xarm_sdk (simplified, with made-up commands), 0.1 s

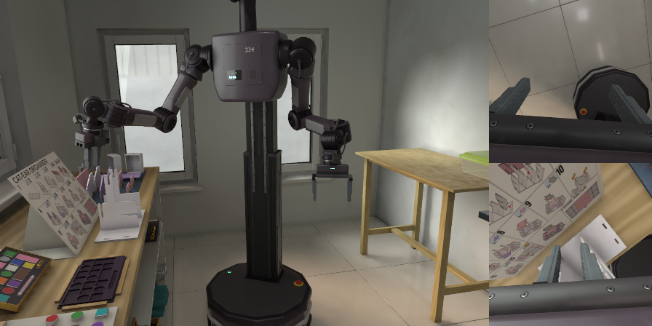R 514 -452 977, -2 -20 -98, -99 10 0, 26. L 246 370 833, 17 3 -99, 17 -99 0, 110. Base. Camera 1504 503 1251, -91 -34 -22, -34 94 -3
right.set_servo_cartesian([514.5, -451.9, 977.0, 179.8, -11.9, -95.9])
right.set_gripper_position(204)
left.set_servo_cartesian([245.6, 369.8, 832.9, -179.9, -9.8, 9.9])
left.set_gripper_position(850)
base.move(0.0, 0.0, 0.0)

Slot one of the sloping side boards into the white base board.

right.set_servo_cartesian([522.0, -462.5, 976.8, 180.2, -12.0, -100.0])
left.set_servo_cartesian([245.3, 370.0, 832.7, -179.9, -9.8, 9.9])
